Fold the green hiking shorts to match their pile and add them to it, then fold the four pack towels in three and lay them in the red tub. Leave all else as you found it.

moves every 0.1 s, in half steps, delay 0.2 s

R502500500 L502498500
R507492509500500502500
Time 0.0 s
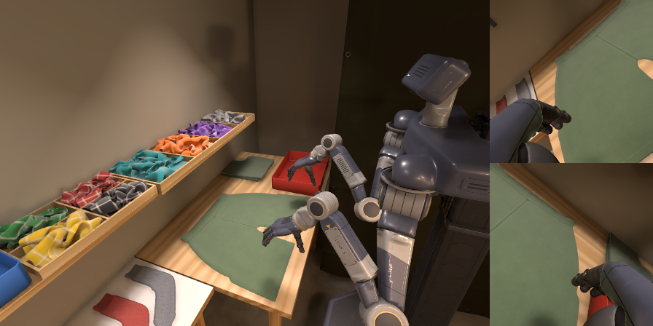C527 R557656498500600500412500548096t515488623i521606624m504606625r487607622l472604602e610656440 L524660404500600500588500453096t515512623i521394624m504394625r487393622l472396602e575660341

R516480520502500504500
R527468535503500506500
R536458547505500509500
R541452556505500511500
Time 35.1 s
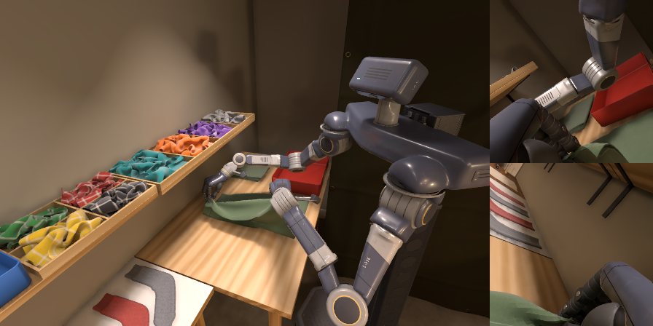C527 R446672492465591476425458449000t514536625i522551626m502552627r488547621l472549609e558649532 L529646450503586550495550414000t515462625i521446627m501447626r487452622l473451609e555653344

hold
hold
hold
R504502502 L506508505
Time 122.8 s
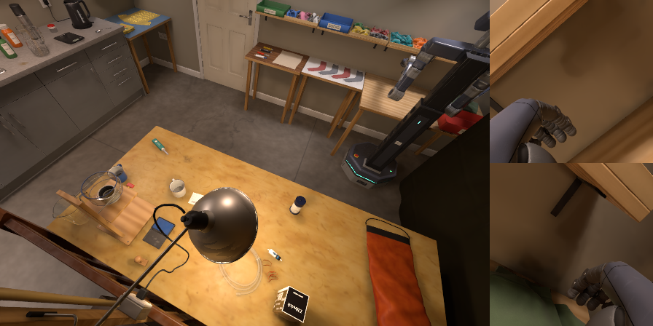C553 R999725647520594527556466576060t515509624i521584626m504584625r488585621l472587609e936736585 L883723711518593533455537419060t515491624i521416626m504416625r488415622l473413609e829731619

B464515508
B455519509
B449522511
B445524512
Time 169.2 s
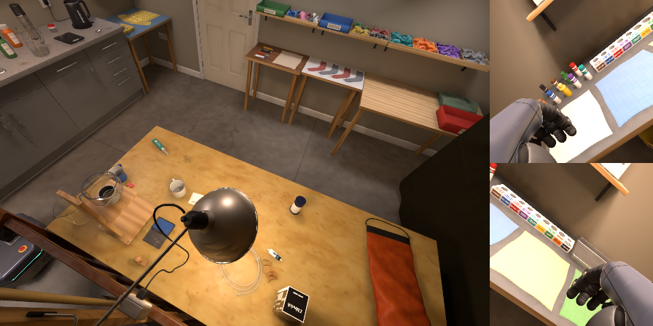C553 R000718256493599484460483410060t515509624i521585626m504584625r488585621l472587609e000727344 L093718205493598484540517590060t515491624i521416626m504416625r488415622l473413609e107733282

B540498500
B537498500
B534499501
B530499501
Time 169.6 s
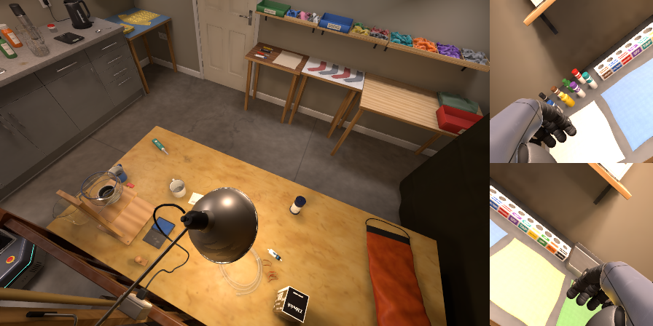C553 R000719239493599484460483410060t515509624i521585626m504584625r488585621l472587609e000727327 L084718188493598484540517590060t515491624i521416626m504416625r488415622l473413609e099733265

B526499500
B522499500
B518499500
B514499500
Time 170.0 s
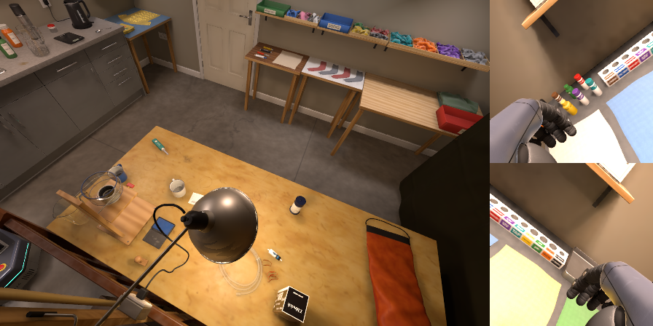C553 R000719228494599484460483410060t515509624i521585626m504584625r488585621l472587609e000727316 L079718178493598484540517590060t515491624i521416626m504416625r488415622l473413609e094733254

B509499500
B505500500
hold
hold
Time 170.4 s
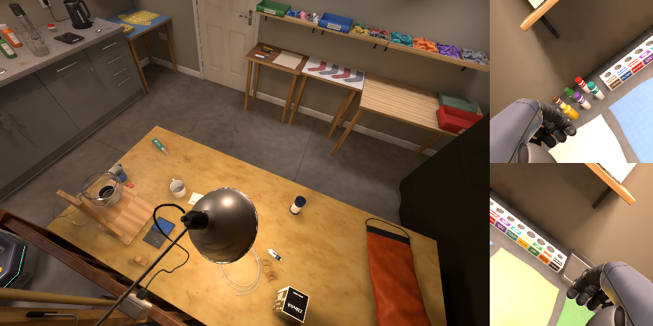C553 R000719224494599484460483410060t515509624i521585626m504584625r488585621l472587609e000727312 L077718174493598484540517590060t515491624i521416626m504416625r488415622l473413609e092733250

hold
hold
hold
B502498500
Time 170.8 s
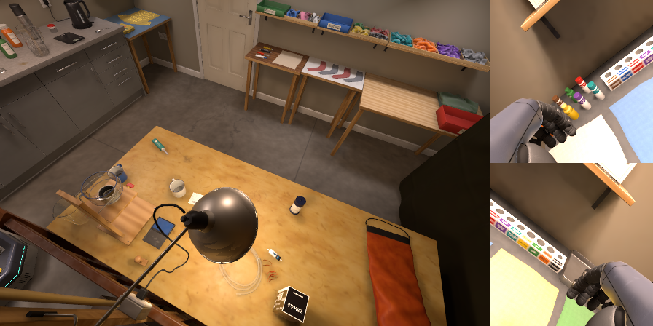C553 R000718224493598484460483410060t515509624i521585626m504584625r488585621l472587609e000726312 L077718174493598484540517590060t515491624i521416626m504416625r488415622l473413609e092733250

B508493500
B516486500
B525478499
B534471499
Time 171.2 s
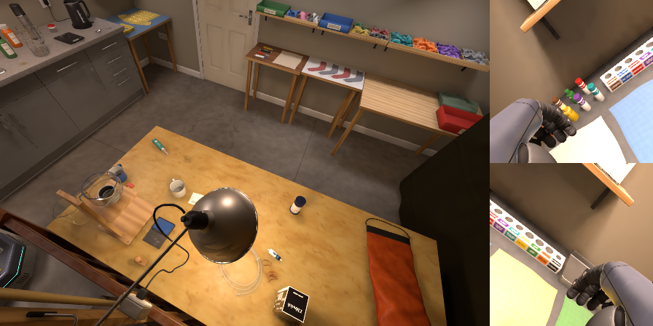C553 R000718223493598484460482410060t515509624i521585626m504584625r488585621l472587609e000726310 L074718172493598484540518590060t515491624i521416626m504416625r488415622l473413609e088733248

B540465499
B544461499
B546459499
B547459500
